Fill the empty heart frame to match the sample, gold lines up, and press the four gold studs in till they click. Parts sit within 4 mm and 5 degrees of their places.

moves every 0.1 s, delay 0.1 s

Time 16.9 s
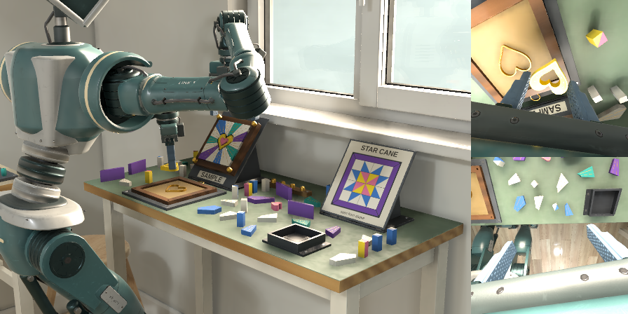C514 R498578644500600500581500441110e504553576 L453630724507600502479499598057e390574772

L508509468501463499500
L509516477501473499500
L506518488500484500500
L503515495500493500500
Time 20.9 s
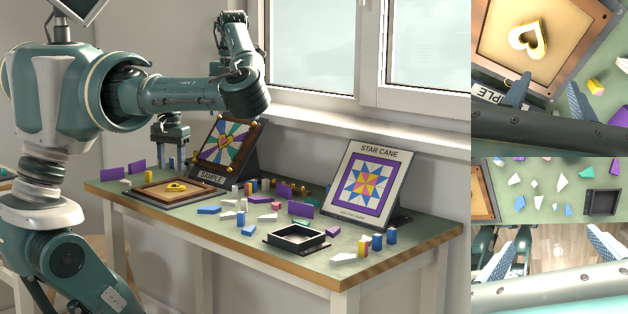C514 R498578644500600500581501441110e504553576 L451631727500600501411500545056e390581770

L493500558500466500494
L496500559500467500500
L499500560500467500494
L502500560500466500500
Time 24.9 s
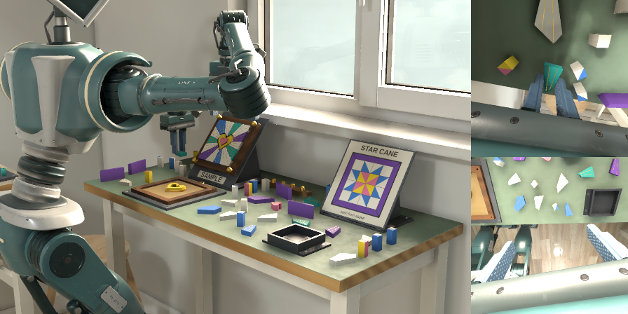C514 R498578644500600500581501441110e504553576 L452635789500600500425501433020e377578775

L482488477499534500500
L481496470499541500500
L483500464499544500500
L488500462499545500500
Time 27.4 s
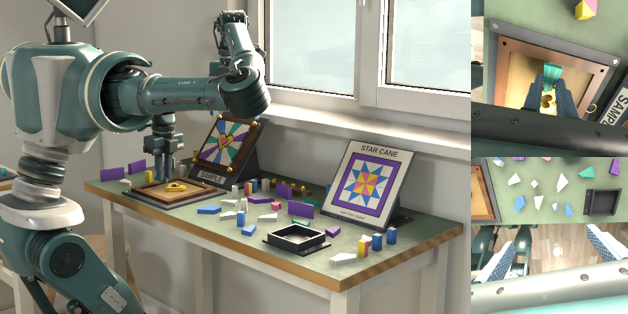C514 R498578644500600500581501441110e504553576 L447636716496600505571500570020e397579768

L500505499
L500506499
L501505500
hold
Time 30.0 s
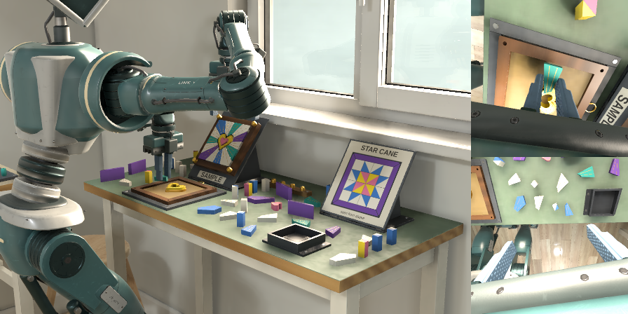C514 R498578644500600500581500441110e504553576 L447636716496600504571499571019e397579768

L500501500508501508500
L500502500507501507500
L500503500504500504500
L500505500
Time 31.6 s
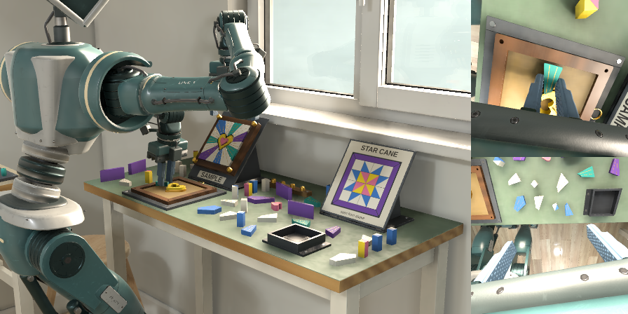C514 R498578644500600500581501441110e504553576 L448640715488598513571499570019e403580763

L500501501499500499500
hold
hold
L500498500
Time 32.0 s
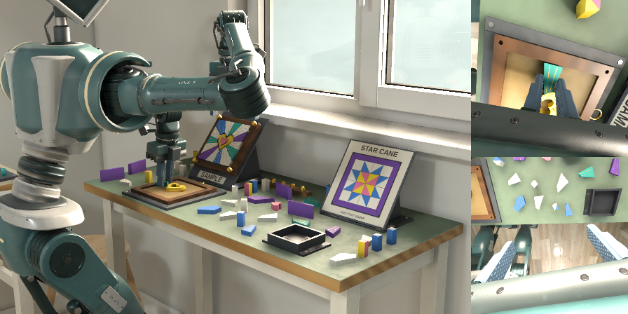C514 R498578644500600500581501441110e504553576 L447640715490599511571500570019e402580764

L500495500
L500491501503500503500
L499490501505500505500
L499493500504500504500
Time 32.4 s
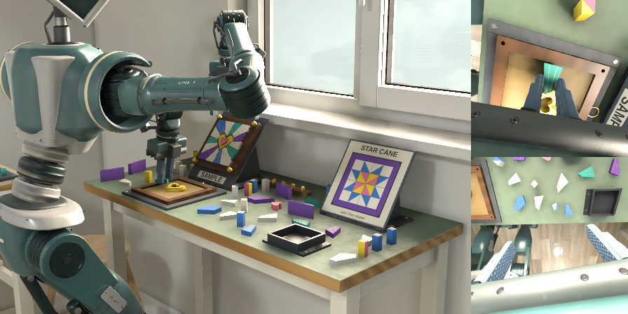C514 R498578644500600500581500441110e504553576 L447637716488598513571500570019e403579764

hold
hold
hold
L500495500
L500489500
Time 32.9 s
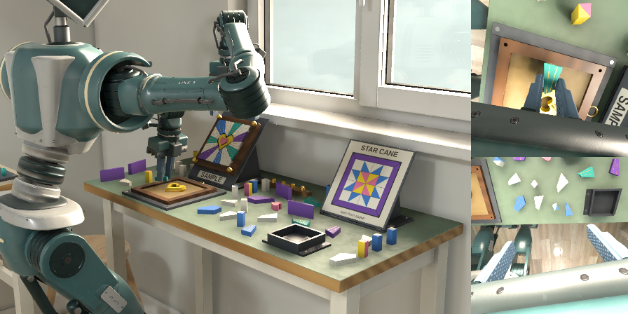C514 R498578644500600500581500441110e504553576 L447636716485598516571499570019e405578763

L500484500e502484503
L500483502e503476504
L501488507e499481505
L502495515500500501500
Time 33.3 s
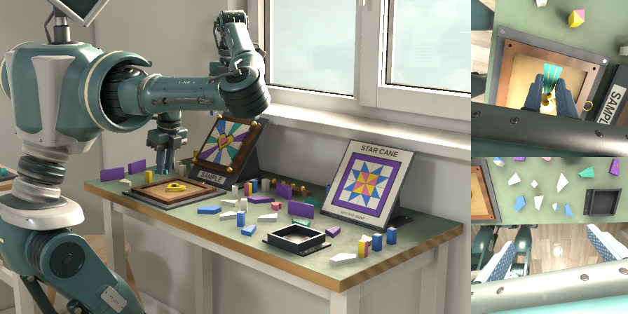C514 R498578644500600500581500441110e504553576 L447630716485598516571499570019e406571764

L503498529501500502500
L502499543502500502500
L496500552502500502500
L489501555502500502500
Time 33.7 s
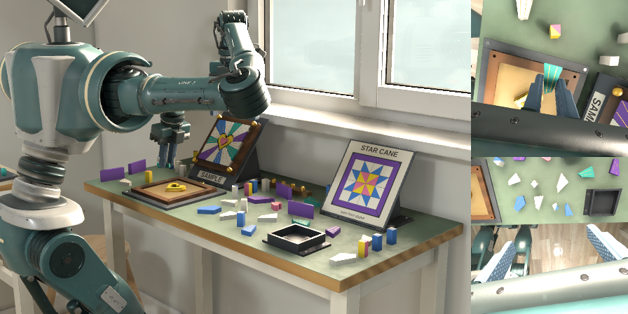C514 R498578644500600500581501441110e504553576 L448629725483597517571500570019e401568768

L482504551502500502500
L479508543502500502500
L482515531502500502500
L487520519
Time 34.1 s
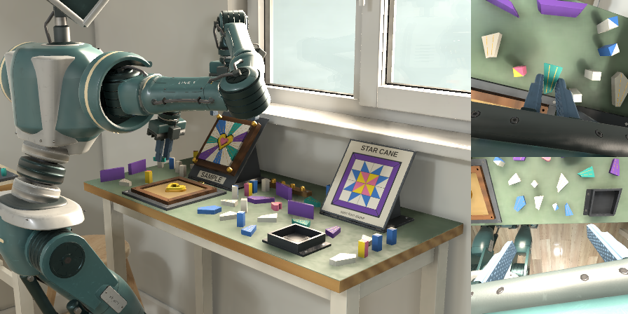C514 R498578644500600500581501441110e504553576 L441631750480596520571500570019e387566775

L493520509
L498515502
L500508499
hold
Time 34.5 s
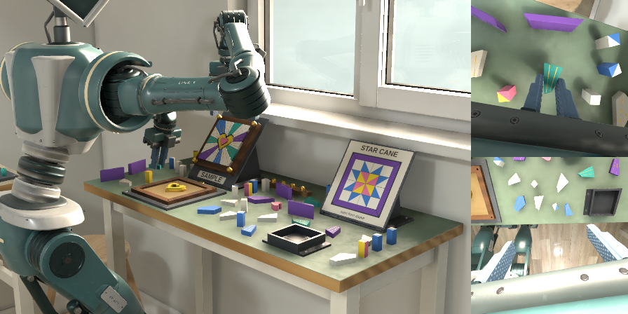C514 R498578644500600500581501441110e504553576 L438638755479596520571501570019e383569775

L500500500
hold
L500501500
L500505500
L500509500
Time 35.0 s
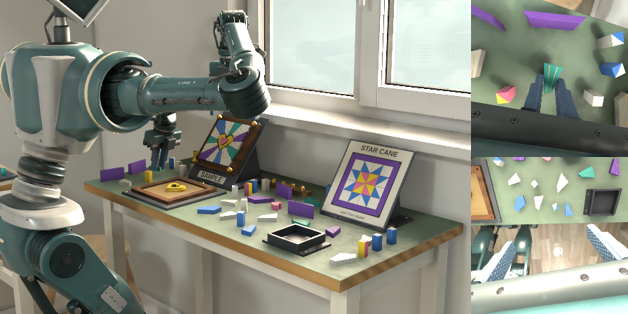C514 R498578644500600500581501441110e504553576 L438640755479596520571500570019e383570775

L500509500
L500508500
L500506500
L500504500500500500510
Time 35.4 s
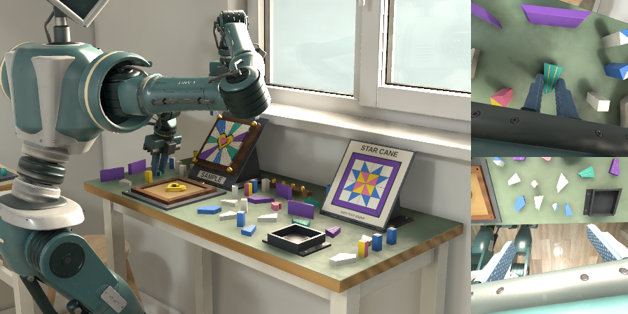C514 R498578644500600500581501441110e504553576 L438643755479596521571501570019e383571775

L500502500500500500508
hold
hold
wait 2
L501495499
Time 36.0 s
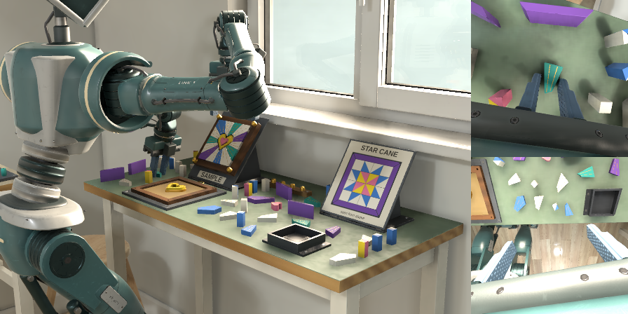C514 R498578644500600500581501441110e504553576 L438644755479596520571501570027e383572775

L502490498
L503487497
L504485496
L504485497
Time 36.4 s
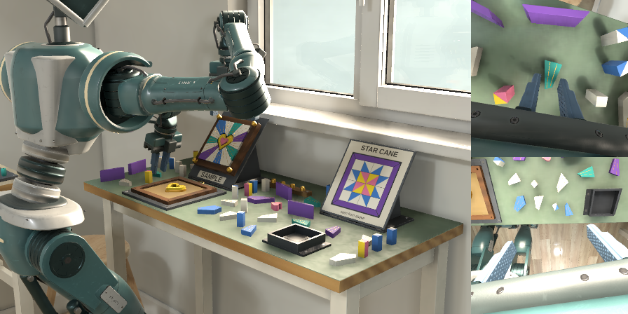C514 R498578644500600500581501441110e504553576 L438641754479596521571500570027e384571775

L503488498
L501493498
hold
L500500500
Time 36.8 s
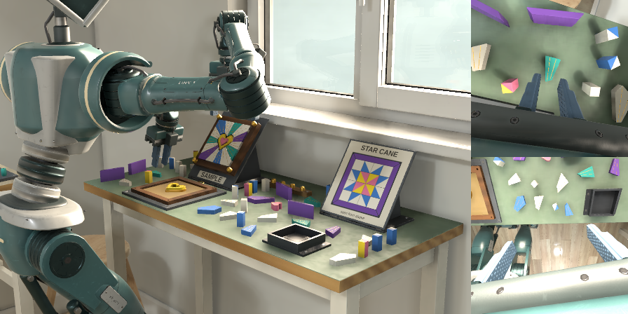C514 R498578644500600500581501441110e504553576 L440635753479596520571501570027e385568775

hold
L500500500
L500497500
L500493500
L499494501498500498500
L498496502495500495500
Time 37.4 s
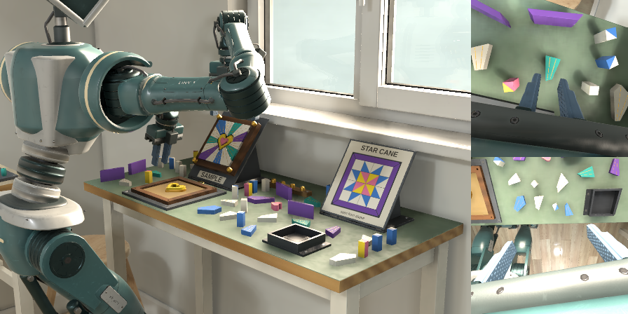C514 R498578644500600500581501441110e504553576 L440634753479596520571501570027e385568775

L497500503491500490500
L496502504487500486500
L496504504488500488500
L497504503492500492500
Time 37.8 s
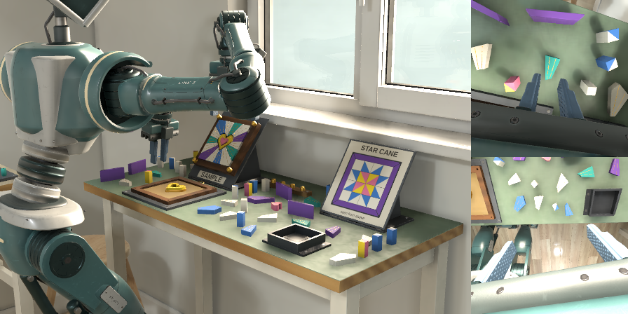C514 R498578644500600500581501441110e504553576 L438634754492599508571500570027e373568778

L499503501496500496500
hold
hold
hold
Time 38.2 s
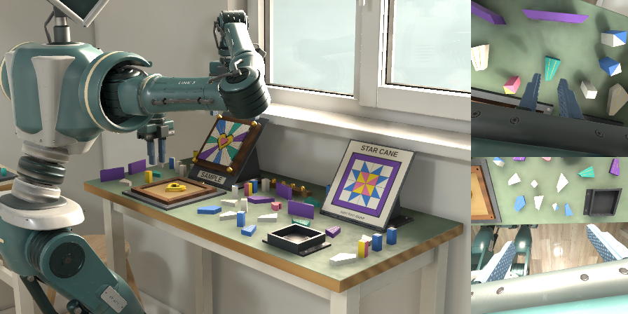C514 R498578644500600500581501441110e504553576 L438635755500600500571500570027e367569778

L500501500500499500500
hold
L500503500
L500507500
L500513500
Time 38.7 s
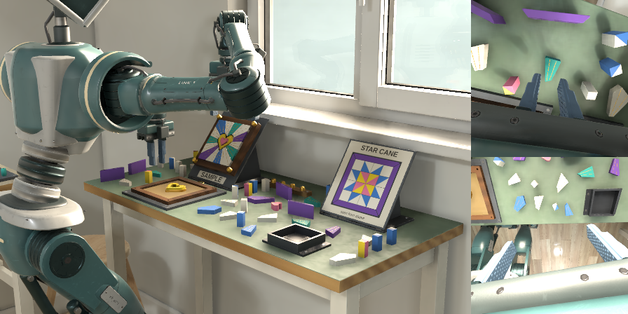C514 R498578644500600500581501441110e504553576 L438636755500600500571500571027e367570778

L500518500
L500516500
L500511500
hold
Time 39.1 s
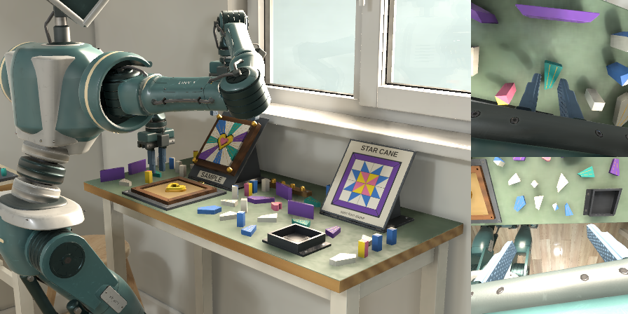C514 R498578644500600500581501441110e504553576 L438642755500600500571500571027e367573778

L500502500
hold
L500500500500500500496
hold
L500500500500500500496
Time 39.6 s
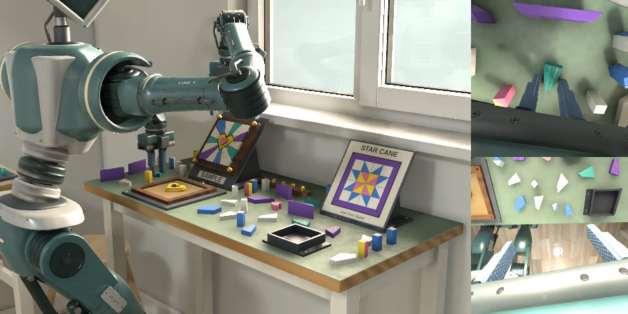C514 R498578644500600500581501441110e504553576 L438643755500600500571500571025e368573778

L500500500500500500496
L500500500500500500496
hold
L500500500500500500496
hold
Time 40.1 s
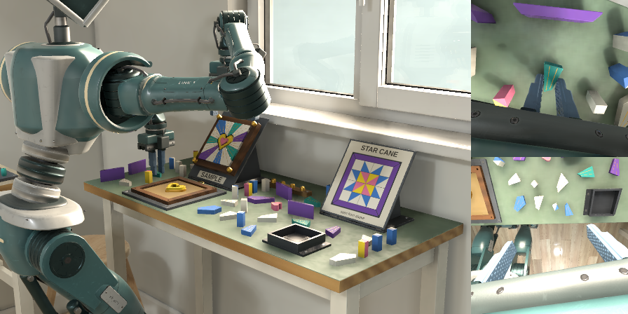C514 R498578644500600500581501441110e504553576 L438643755500600500571500571019e368573778

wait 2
L500493500
L501486500e499491502
L502479498e501488502
L504475495
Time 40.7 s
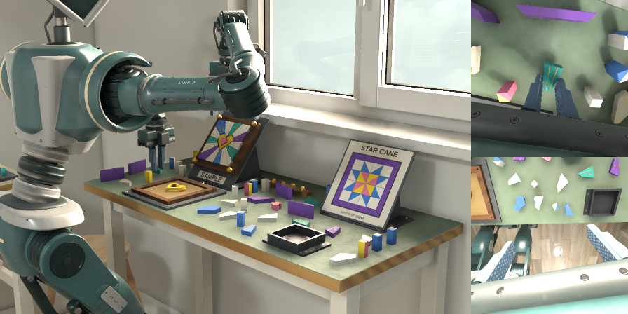C514 R498578644500600500581501441110e504553576 L438639755500600500571500571019e367572778

L510475485
L517480473501500501500
L521489459502500502500
L520496449502500502500
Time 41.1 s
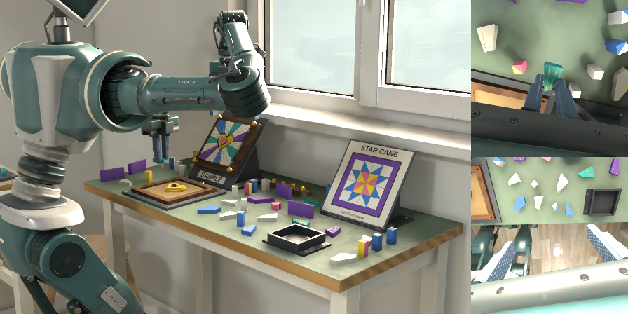C514 R498578644500600500581500441110e504553576 L443630746499600501570500571019e374568778

L513500444502501502500
L505502445
L500508455501500501500
L497513467501500501500
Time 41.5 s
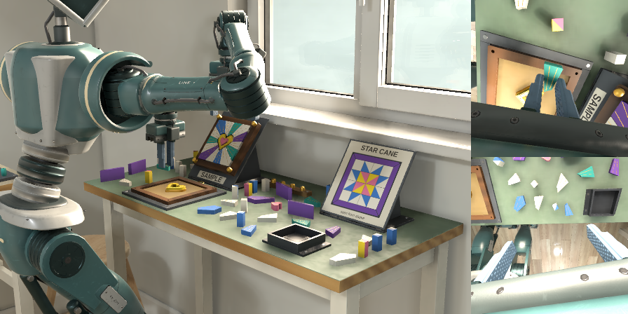C514 R498578644500600500581500441110e504553576 L448630723497600504571499570019e392570772

L497515481
L498514492
L500508499
hold
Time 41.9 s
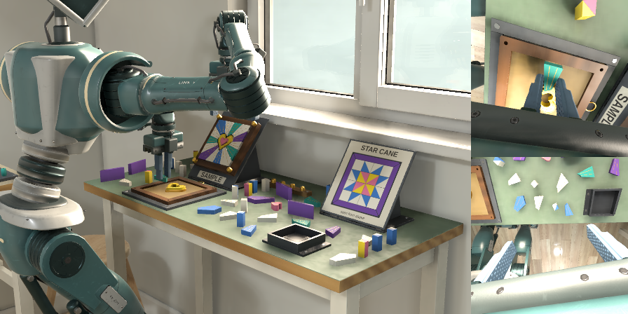C514 R498578644500600500581500441110e504553576 L447635716496600505571499570019e398574768

L500500500
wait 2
L500503500
L500506500
L500506500
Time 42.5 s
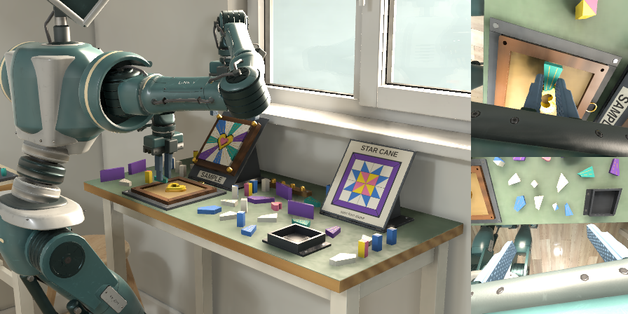C514 R498578644500600500581501441110e504553576 L447637716496600505571499570019e398575768

L500505500
hold
L501501499
L502500498
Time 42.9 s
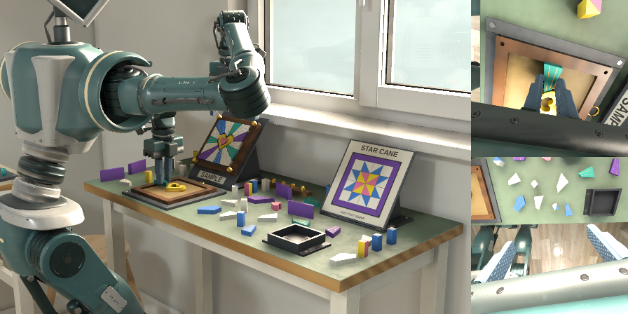C514 R498578644500600500581501441110e504553576 L447639716496600505571499570019e398576768

hold
L501501499499500500500
L501502500499500499500
L500502501498500497500
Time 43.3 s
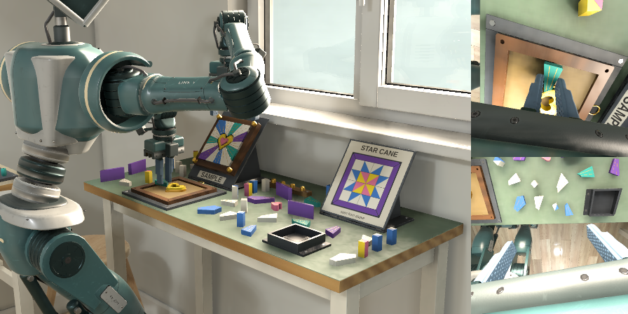C514 R498578644500600500581501441110e504553576 L447639715496600504571500570019e398576768

L499502501497500497500
L499502500497500497500
L500502500498500498500e495499503
Le498498502
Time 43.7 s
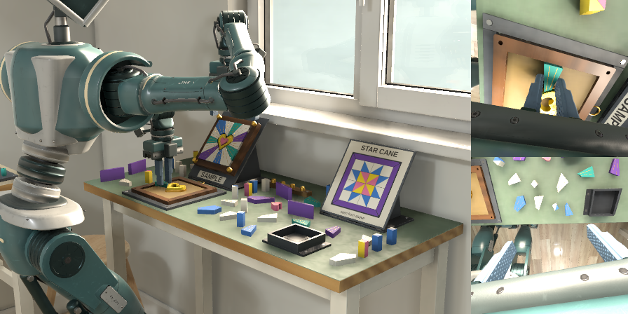C514 R498578644500600500581501441110e504553576 L447640715500600501571499570019e395577769

hold
hold
L500500500500500500510
L500500500500500500505
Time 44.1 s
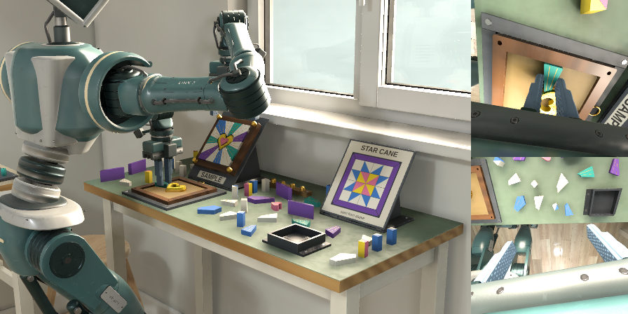C514 R498578644500600500581501441110e504553576 L447640715501600500571499570019e395576769

hold
hold
hold
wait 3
L499494502500498500500
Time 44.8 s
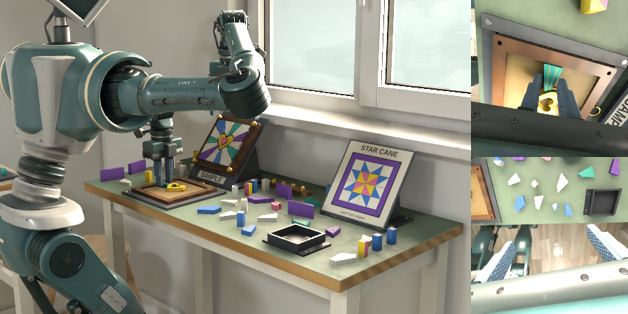C514 R498578644500600500581501441110e504553576 L447640715501600500571500570024e395576769

L499487504500495500500
L497482510500486500500
L496481517500476500518
L495486525500466500500
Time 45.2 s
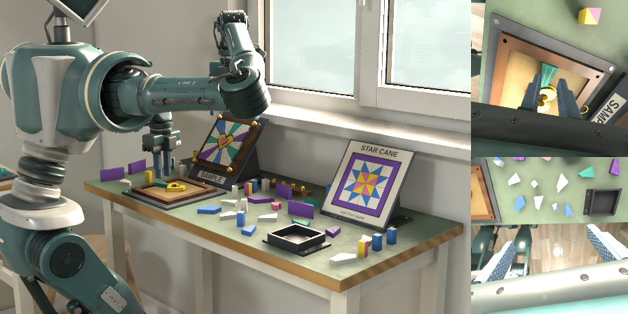C514 R498578644500600500581501441110e504553576 L446634719501600500560499580024e393574771

L494493531500459501500
L496498534500455501500
L498500534500454500500
L501500534500454500500
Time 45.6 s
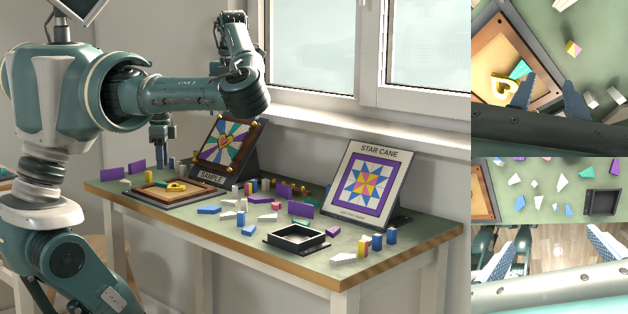C514 R498578644500600500581501441110e504553576 L445631732501600500501500600042e383573775

L503500535500454501500e488498503
L506501534500454501500e493497502
L509500534500454500500
L512499533500454500500
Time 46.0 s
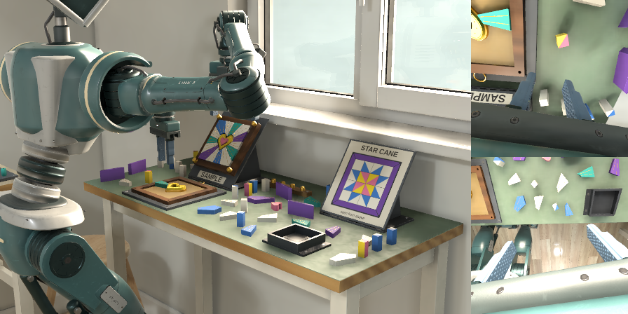C514 R498578644500600500581501441110e504553576 L446632745500600500444500583042e377573776

L514500531500454501500
L517500529500454501500
L520501528501454500500
L522500526501455500500
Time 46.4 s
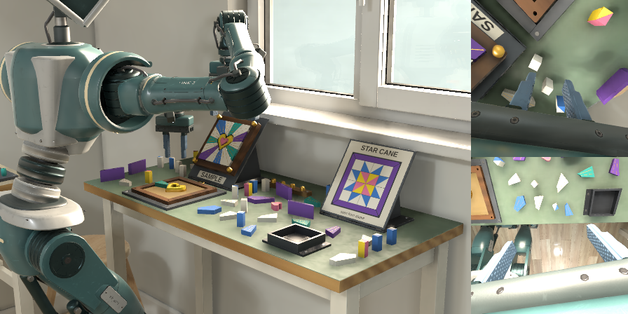C514 R498578644500600500581500441110e504553576 L453631761500600500402500519042e379574776

L524500525500455500500
L526500524500454500500
L526500521500455500500
L523502517501462500500
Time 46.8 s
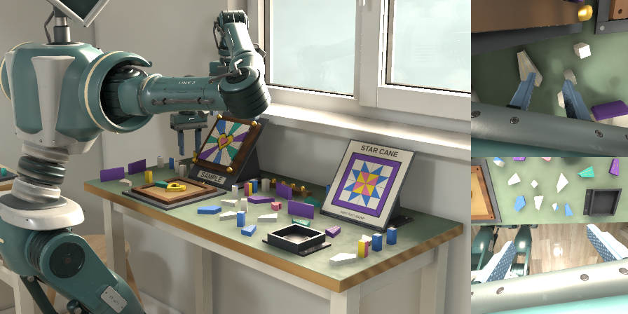C514 R498578644500600500581500441110e504553576 L464632771500600499412499452042e387575773

L519505513501470500500
L512508508500481500500
L506509504500490500500
hold
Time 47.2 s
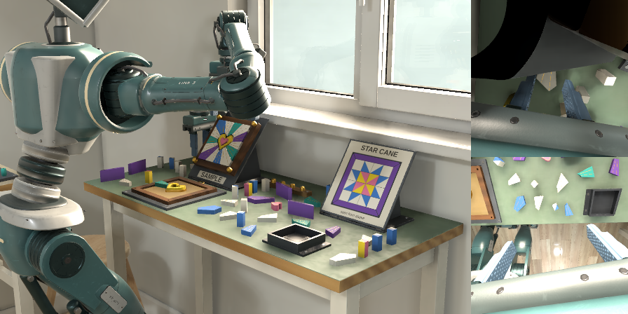C514 R498578644500600500581500441110e504553576 L470634776499600499437499422042e396576769

L501502500
hold
hold
L499505500
L499510501
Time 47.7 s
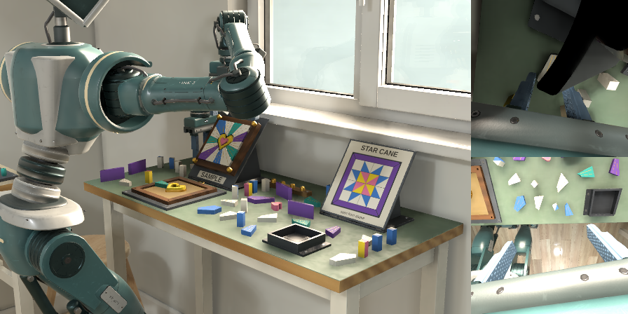C514 R498578644500600500581501441110e504553576 L471635776500600500438499421042e396576769

L499515501
L500517500
L500514500
L500508500
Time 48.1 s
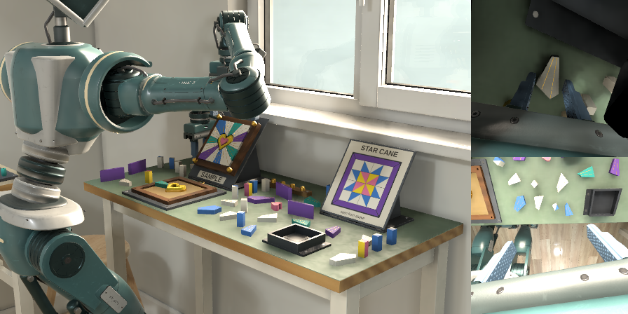C514 R498578644500600500581501441110e504553576 L470641776499600500438499421042e396579768

L500504500
hold
hold
L500500500500501500496
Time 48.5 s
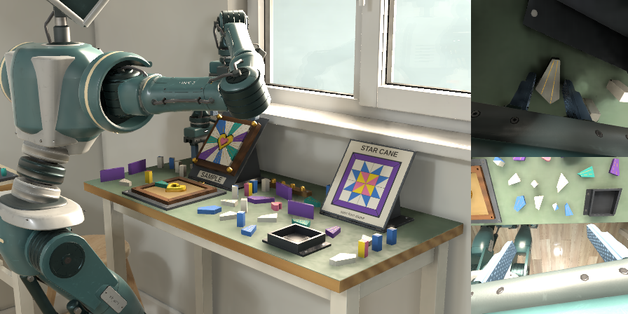C514 R498578644500600500581501441110e504553576 L471643776500600500438500421042e396580768

hold
L500500500500500500496
L500500500500499500496
L500500500500500500496
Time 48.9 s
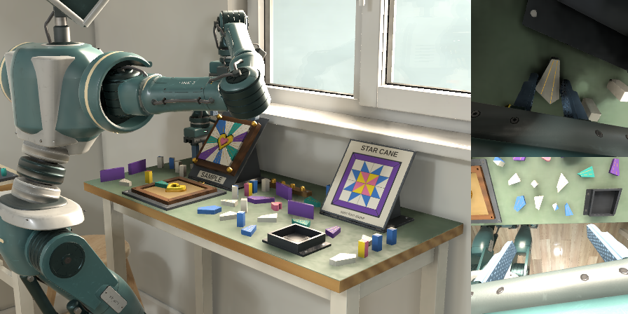C514 R498578644500600500581501441110e504553576 L471643776500600500438500422036e396580768

hold
L500500500500500500496
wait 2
L500494500
L500486500
